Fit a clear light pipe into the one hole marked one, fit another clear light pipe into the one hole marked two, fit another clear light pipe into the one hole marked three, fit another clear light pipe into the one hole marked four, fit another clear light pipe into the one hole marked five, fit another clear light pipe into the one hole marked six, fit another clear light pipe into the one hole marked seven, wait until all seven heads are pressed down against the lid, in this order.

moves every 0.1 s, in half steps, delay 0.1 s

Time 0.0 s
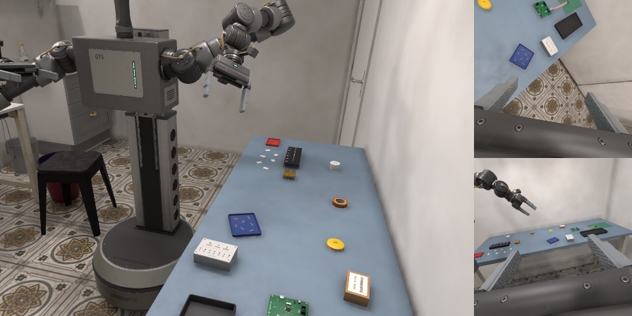C524 R356550494592507462463490408110e261592545 L495560476489573433415458468110e539503572

hold
R500494500 L500494500
R500482500e500482500 L500482500e500482500
R500466500e500466503 L500466500e500464500
R499452501e500452500 L500452500e500452500
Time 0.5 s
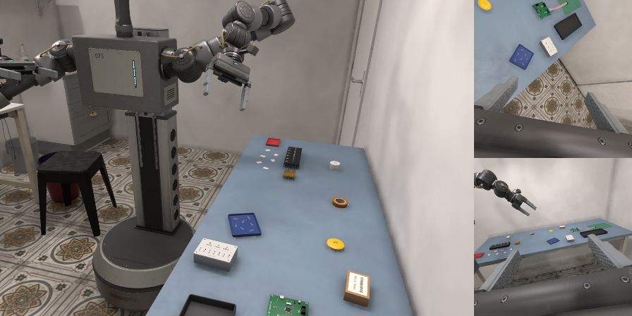C524 R356546494592507462463489408110e261588545 L495556476489573433415458468110e538499573

R499444501e500446494 L499442501e497448503
R500444500e500446494 L500444500e497450503
R500450500e500450497 L500450500e499452501
R500456500e499456501 L500458500e500456500
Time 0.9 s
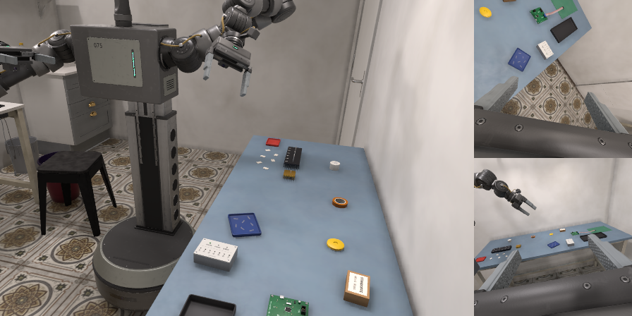C524 R356535494592507462463490408110e260578544 L495545476489573433415458468110e538489573

R500456500e499456501 L500458500e500456500
R500460500e500460503 L499460501e501458499
R500472500e502468507 L499470501e505466494
R500488500 Le504484496
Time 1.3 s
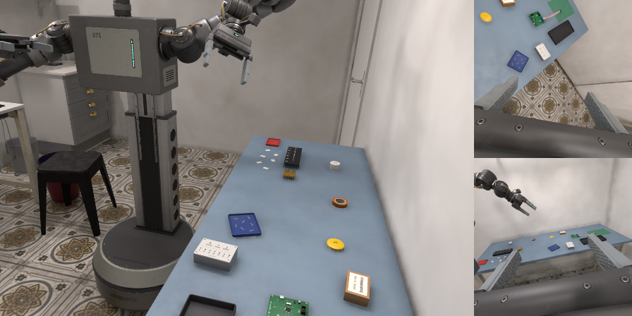C524 R356528494592507462463489408110e260570545 L495538476489573433415458468110e538481573

hold
L501500499
hold
hold
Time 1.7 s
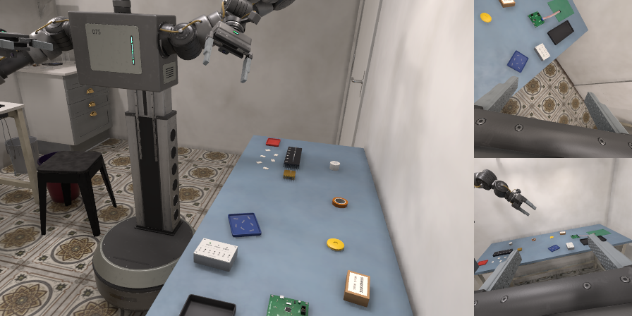C524 R356528494592507462463490408110e261569545 L495538476489573433415458468110e539481572

hold
L501500499
L510506493499498501500
L520516481499494504500
L534528469497492509500e523544481
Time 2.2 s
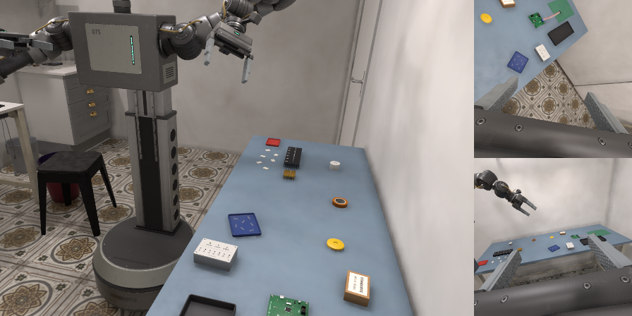C524 R356528494592507462463489408110e260569545 L496539474489573432416457467110e540483572

L547544459499488510500e531564472
L555564450500486508500e534580458
L557586444503486506500e532586451
L554606441506486503500e527596438
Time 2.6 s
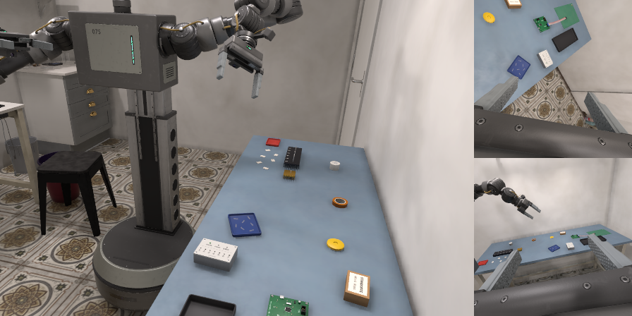C524 R356527494592507462463489408110e261569545 L506551465490572431422452460110e546498564

L547624440510488498500e520600426
L535638442514490494500e511600415
L522648444518496487500e499592404
L508650450520500481500e489584397
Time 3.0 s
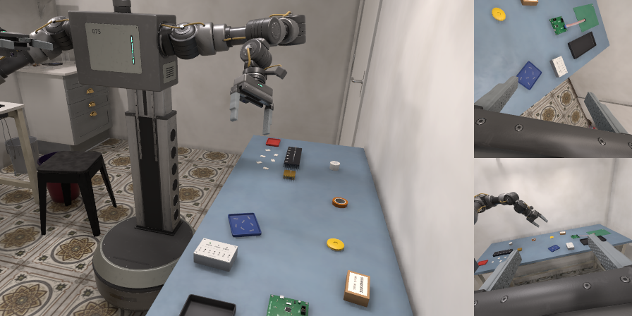C524 R357527494592507462463489408110e261569546 L514577453496578438423458452110e549517548

L500642456520504475500
Re500500500 L494626462520508472500e471564402
L493608469519512468500e465552408
L493584469516514468500e463534414
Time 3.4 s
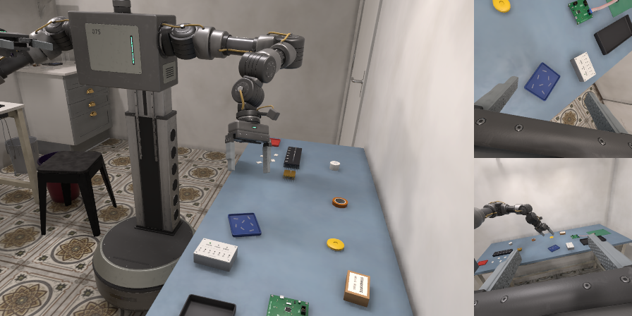C524 R356527494592507462463490408110e260569545 L513603445508585449415479452110e543530529

L495568476514512470500e463526425
L498544479510510474500e469516442
L499528486506508481500e479508461
L500514492502506489500
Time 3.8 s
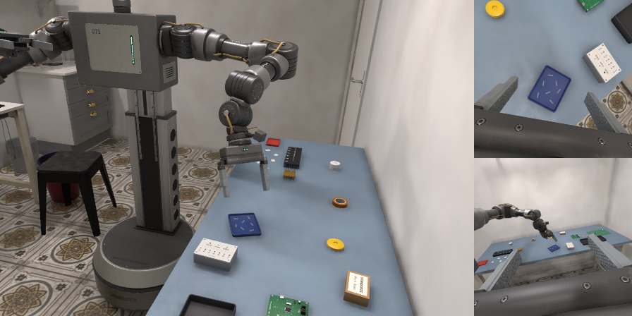C524 R356528494592507462463490408110e261569545 L513613440519587454410498457110e537533517

hold
hold
hold
L499502501501498501460
L489504506506488503460
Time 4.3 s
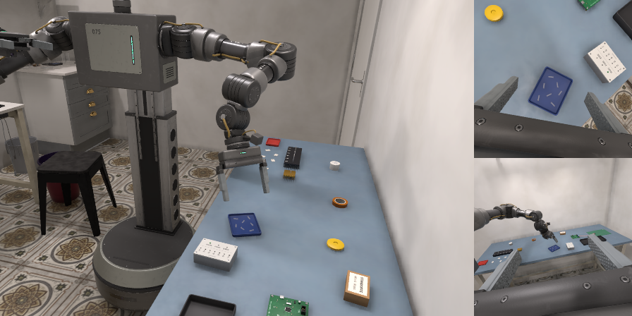C524 R356527494592507462463490408110e261569545 L512614440521587454409500459110e537534516

L476508511513476507460
L469514512517464511460
L472522512522454515460
L476530514523448519460e457498444
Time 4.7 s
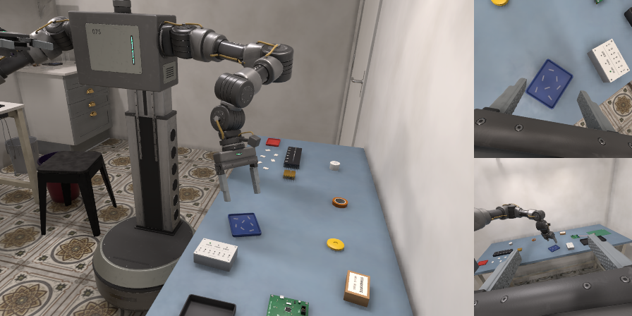C524 R356527494592507462463490408110e261569545 L508616442523591466418499443070e530536507

L479532514523446522460e458486448
L483534512521444525461e466488460
L483534512519444526500e473500473
L486538512517446526500e481510482
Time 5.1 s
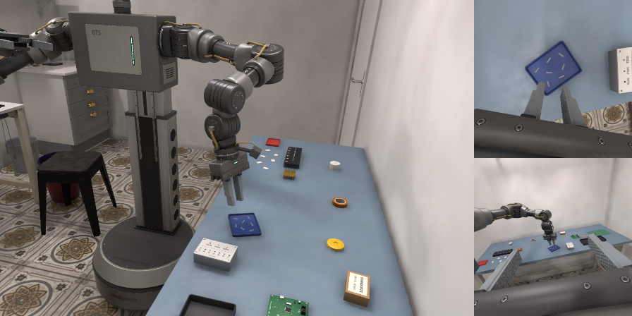C524 R356527494592507462463490408110e261569545 L504623444516598489445499416012e523534499

L488538510512452525500
L488538508508462521500
L488534508505472515500
L493522507
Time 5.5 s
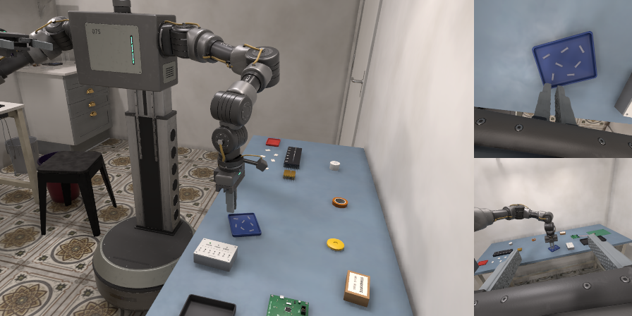C524 R356528494592507462463490408110e261569545 L502630446502600500473500404009e522538498

L497510503500494503500
hold
hold
hold
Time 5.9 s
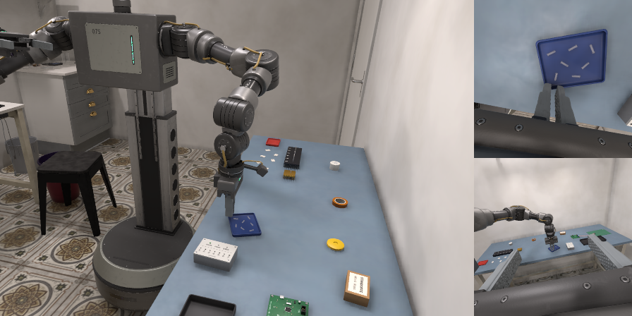C524 R356527494592507462463490408110e261569545 L501632447500600500478500403009e522539498

L514500497
L527502495500498500500
L531504493
L527506495
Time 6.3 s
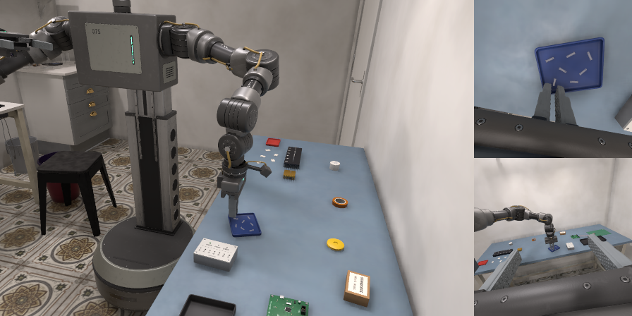C524 R356527494592507462463490408110e261569545 L505633446500600500479500402009e522539498

L518508495
L510510498
hold
hold
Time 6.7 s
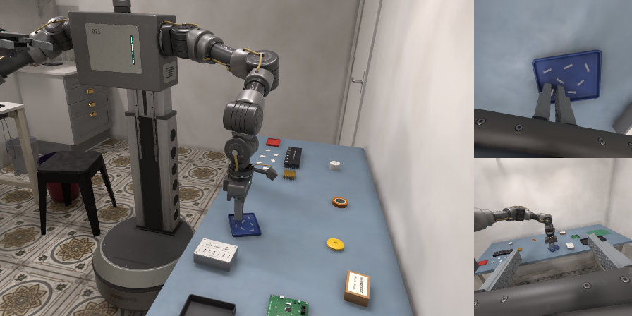C524 R356528494592507462463490408110e261569545 L508635445500600500478500402009e522539498

hold
L500500500
L500502500
L500506500
L500506500
L500504500
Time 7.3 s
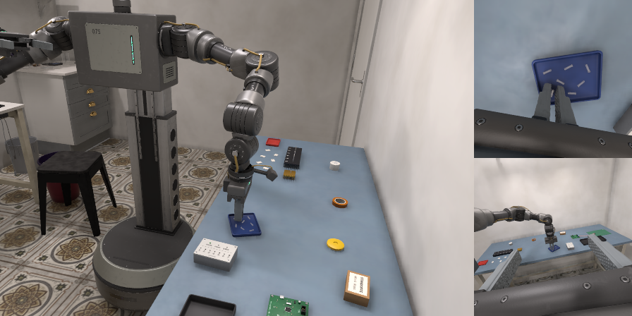C524 R356527494592507462463490408110e261569545 L508635445500600500479500402009e522540498

L499504499
hold
L500504500
L500500500
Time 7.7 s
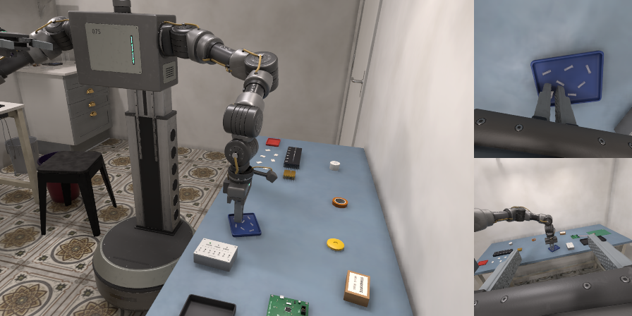C524 R356527494592507462463489408110e261569545 L507636445500600500479500402009e521540498

hold
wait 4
L500500500500500500491
hold
hold
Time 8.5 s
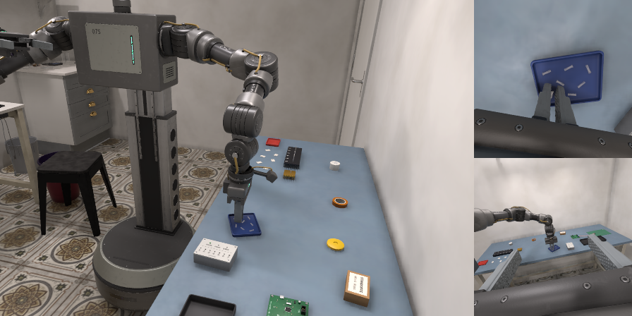C524 R356527494592507462463490408110e261569545 L507636445500600500479500402003e521540498

hold
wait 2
L499478499499502499509
L497456494498508496500
L492442473497526489500
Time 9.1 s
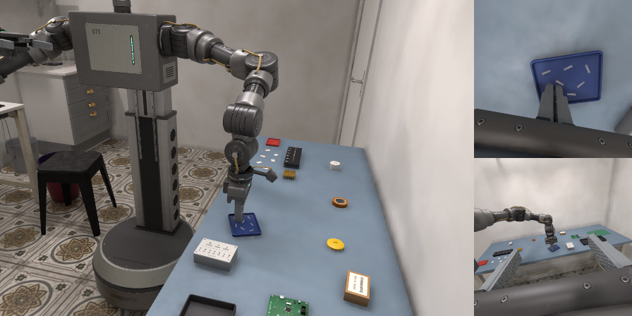C524 R357528494592507462463490408110e261569545 L507634445501600500477500403003e522538498

L485448454494548480509
L481462438489560476509
L479480437486564474509
L479492440482564475509
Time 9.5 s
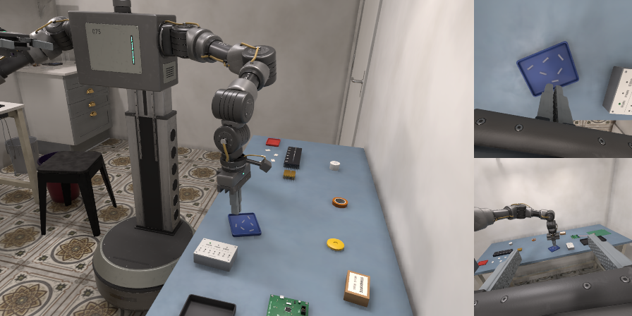C524 R356528494592507462463490408110e261569545 L505624436512599492448500415003e517534493

L481496447479564478509
L481496450478564482500
L483498451477564484509
L481498450474562487500e522500520
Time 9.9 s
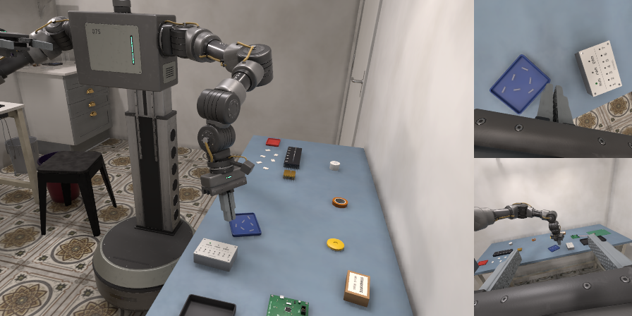C524 R356527494592507462463490408110e261569545 L501624425518594472416500446003e517534493

L481500450473562491500e526502524
L481498450472564495500e529502527
L481500450470564497500
L479498443470564500500
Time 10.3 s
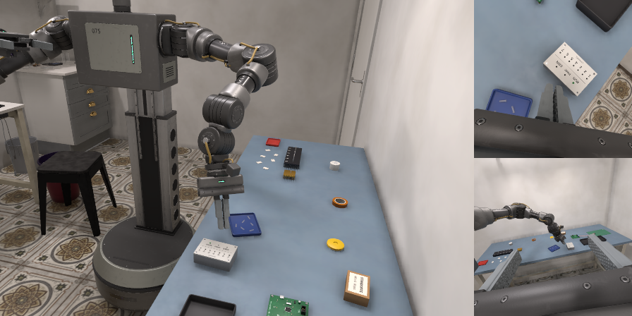C524 R356528494592507462463490408110e260569545 L497624415507586450401500487003e522535497

L479498440470562503500
L479498443476552505500
L484498452482536505500
L489498471490520502500
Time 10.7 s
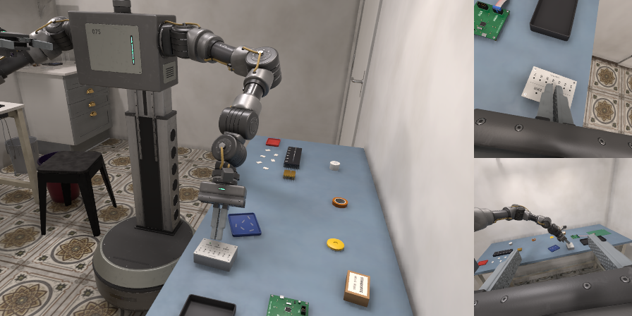C524 R357527494592507462463489408110e260569545 L492623403484576437403500525003e522539498

hold
L499500499
hold
hold
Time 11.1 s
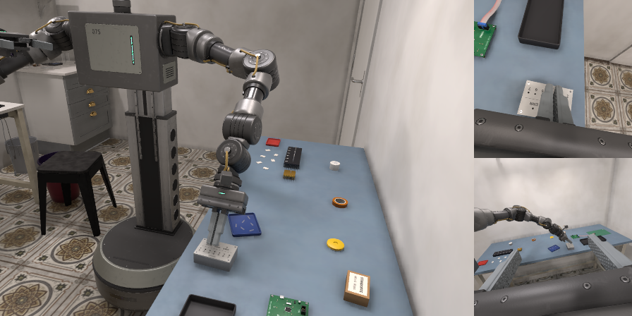C524 R356527494592507462463490408110e261569545 L492623401480574436405501530003e521539497

L495502482497500503500
L489506465494500503500
L487512461493500502500
L489518468493500502500
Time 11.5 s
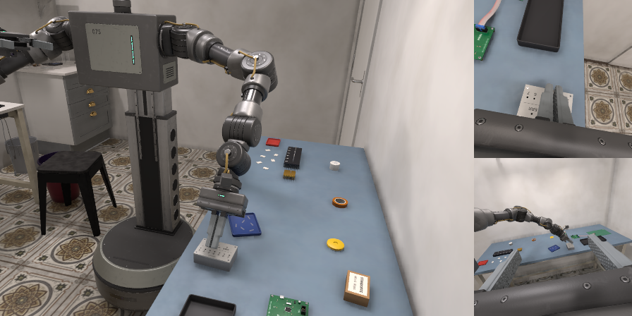C524 R356527494592507462463490408110e261569545 L490624396479572434405500531003e517542494

L495520482
L498518496
L503512506
L503504508
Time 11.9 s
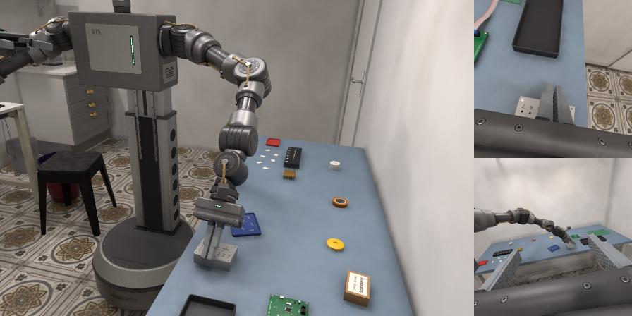C524 R356527494592507462463490408110e261569545 L489628393478571433405500530003e515545493

L502498507
L502498507
L503498506500502500509
L503496506500502500509
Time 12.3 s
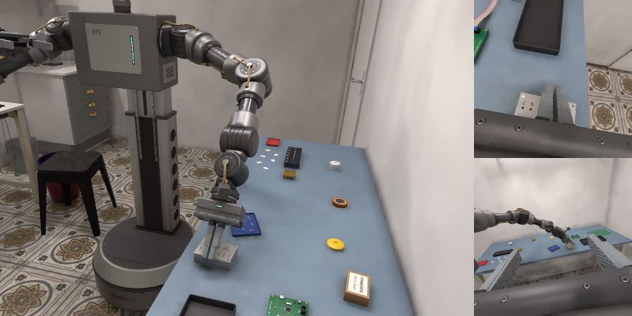C524 R356527494592507462463490408110e261569545 L490628395478571432405500531004e516545494

L502496504500500500509
L500496506500500500509
hold
L500498503500500500509
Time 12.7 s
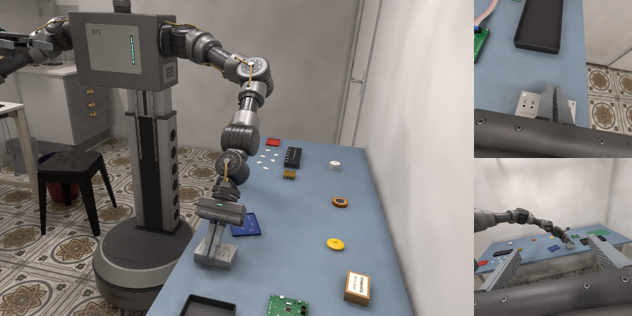C524 R356528494592507462463490408110e261569545 L490628395478571433405500531004e517544495

hold
hold
L500492497500500500490
L498484496
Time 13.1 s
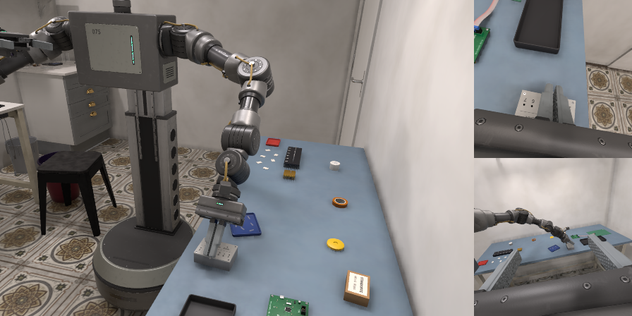C524 R356527494592507462463490408110e261569545 L490627396478571433405500531004e517544495

L500484497
L499490501
L492496512499500501500
L485498522496500502500
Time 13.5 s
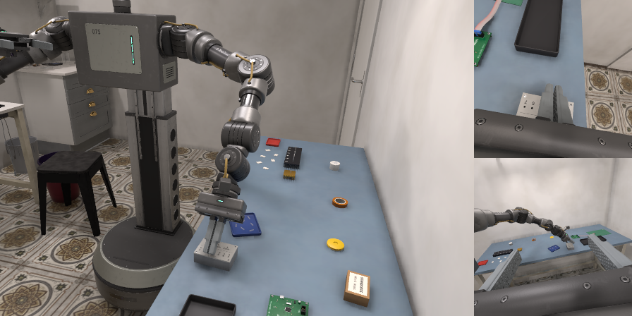C524 R356527494592507462463490408110e261569545 L490625395478570433405500531003e518543495

L479500535492500503500
L475500539487500505500
L479502535489500503500
L484504523
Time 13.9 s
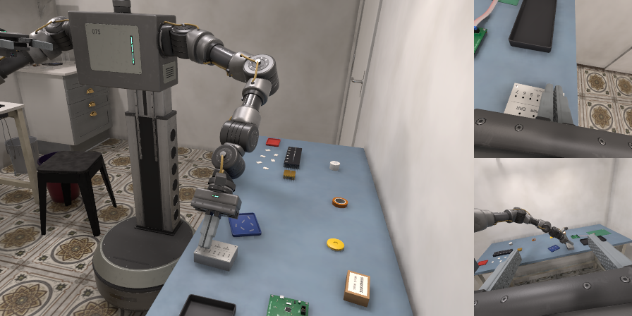C524 R356527494592507462463490408110e261569545 L486625402477566428405500531003e523544500

L493504510
L497504503499500501500
hold
hold
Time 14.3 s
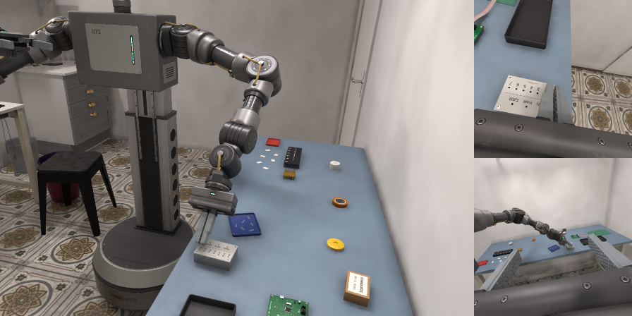C524 R356528494592507462463490408110e261569545 L484626404476564427405500531003e524544501

hold
L499500501496500502500
L499500501485500505500
L500502503480500506500
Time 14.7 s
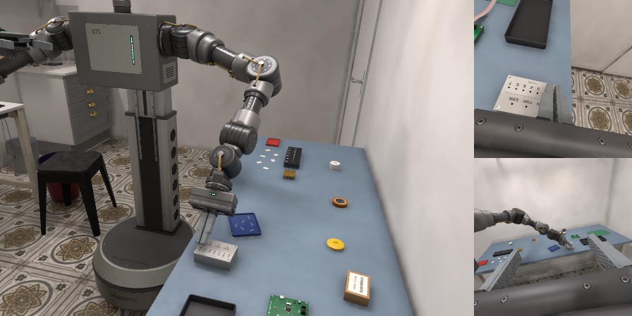C524 R356527494592507462463490408110e261569545 L484626404476562426405500531003e524545502

hold
L501502501
hold
L500504500
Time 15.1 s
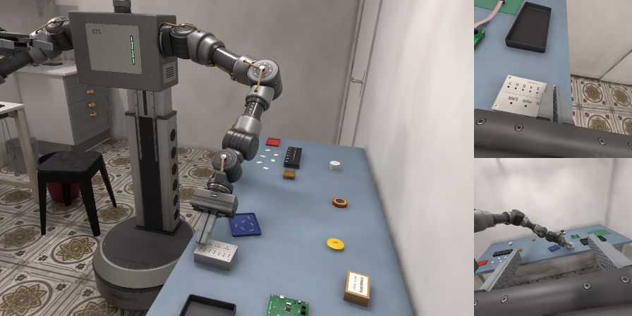C524 R357527494592507462463489408110e261569545 L484626404474556421405500531003e525547503

L500502500
L500502500
L500502500
L500504500
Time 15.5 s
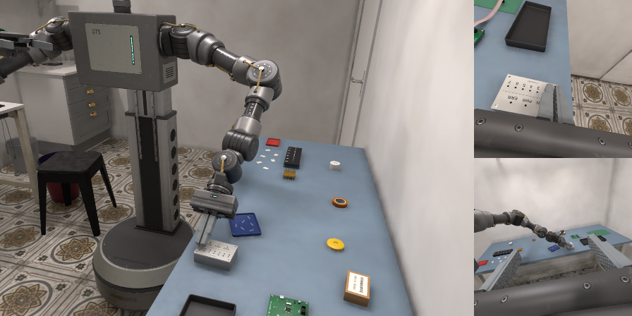C524 R356527494592507462463490408110e261569545 L484627404474556421405500531003e524548503

hold
hold
hold
L500502500500500500515
L500502500500500500510
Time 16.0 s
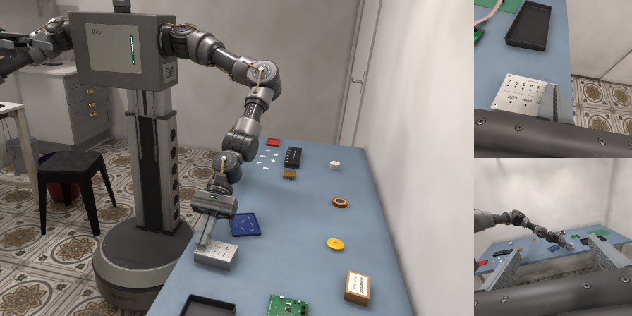C524 R356527494592507462463490408110e261569545 L484627404474556421405500531003e524548503

hold
hold
L499492499508500497500
L498482496521500492500
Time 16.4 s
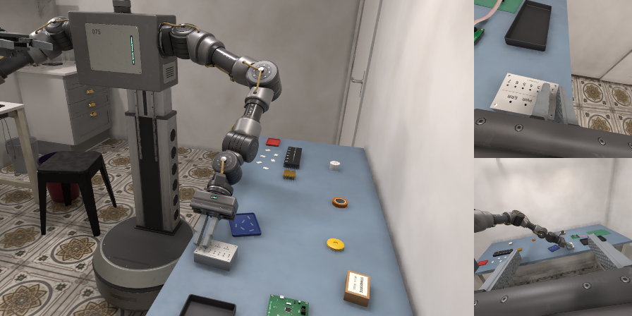C524 R356527494592507462463490408110e261569545 L484627404475558422405500531013e524547503

L504478493532500489500e486452471
L511488494538500489500
L513500495539500487500
L508510497539500487500
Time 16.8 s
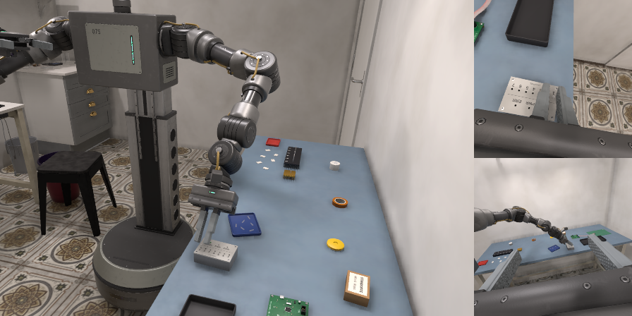C524 R356527494592507462463490408110e261569545 L486625403480576438405500531013e520539497

L501510499532500489500
L500512500
L499516501507500498500
L501518501
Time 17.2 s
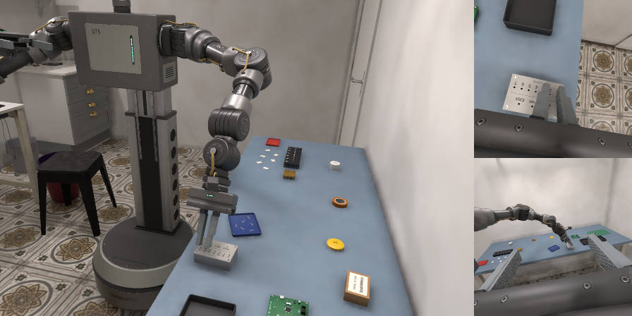C524 R356527494592507462463490408110e261569545 L486626403483584449405500531013e514538491

L501518501
hold
hold
hold
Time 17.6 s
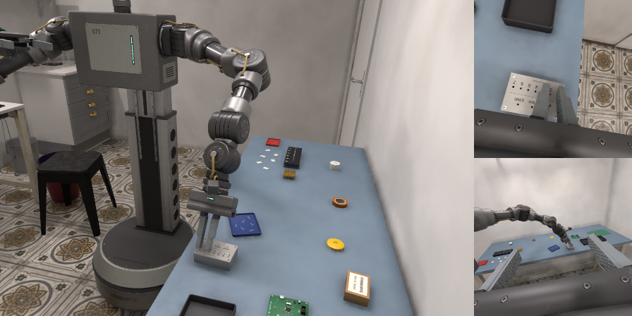C524 R356527494592507462463490408110e261569545 L486628403483585449405500531013e514539491

L506492508504484498496
L510478515507466498500
L518472522510446498500
L522480529513432498500
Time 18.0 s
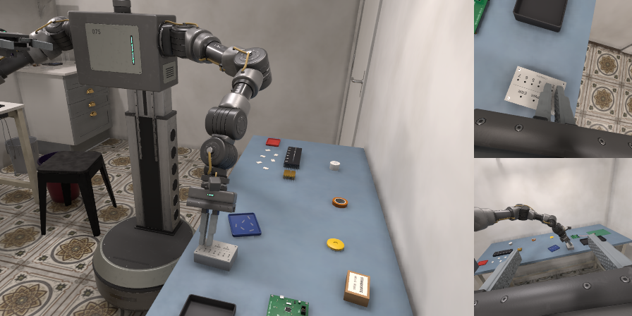C524 R357528494592507462463490408110e261569545 L488625405494587451401499511007e515536491

L525490532514426499500
L524496530514424502500
L524500527514424505500e461498472
L522502529514424505500e458500472
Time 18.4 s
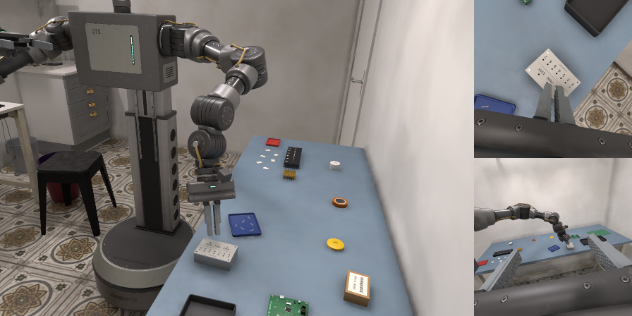C524 R356527494592507462463490408110e261569546 L493624411515591462408499461007e510536487

L521500528513424507500e456504471
L520502529512424508500e459506476
L518500528510424510500
L520502529509424511500
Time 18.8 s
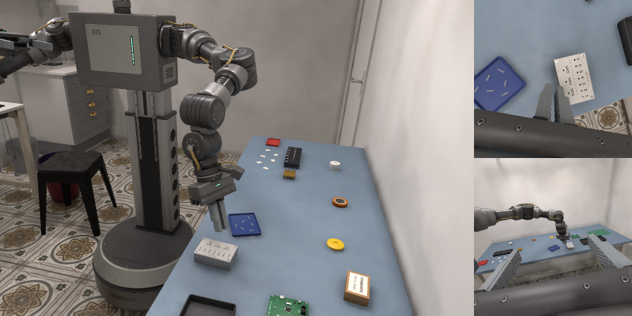C524 R356527494592507462463489408110e261569545 L497624417525595480440499420007e502536483

L518504530508424512500
L518504530506424514500
L517506529503426514500
L515506531501424514500e496496496
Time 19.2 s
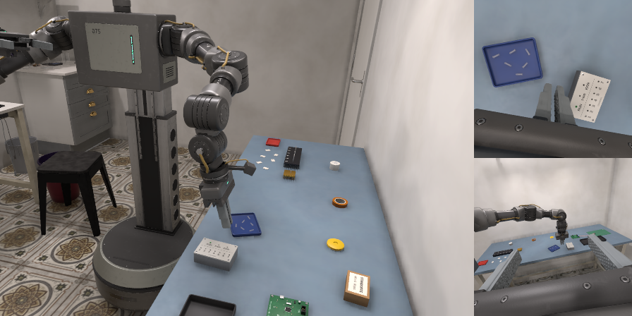C524 R356528494592507462463490408110e261569546 L501624423522598497488499401007e498539481

L515508531501426514500e503486500
L515506531498426514500e520484508
L515510533496426513500e533488514
L515510533493424513500e548486522
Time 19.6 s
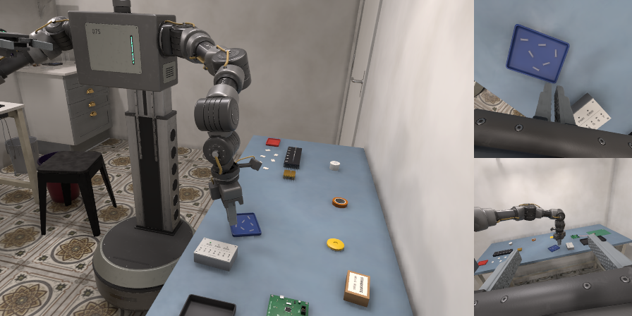C524 R356528494592507462463490408110e261569545 L504626429512599504539499408007e501536482

L516516536493424513500e555496535
L516518536491426513500e565506544
L517522538490436510500e566510550
L520524537492446506500
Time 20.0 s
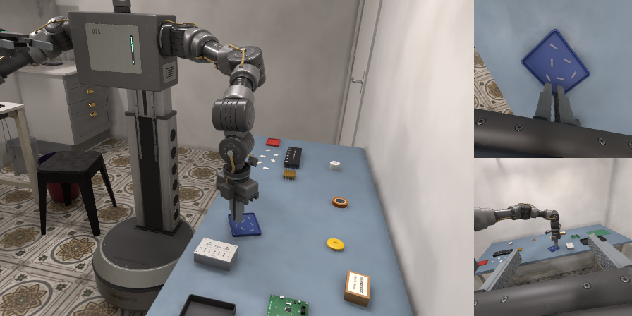C524 R356527494592507462463490408110e261569546 L507630436502600502578499438007e513536490

L512518525496468504500
L505508510
hold
L499500501500500500500
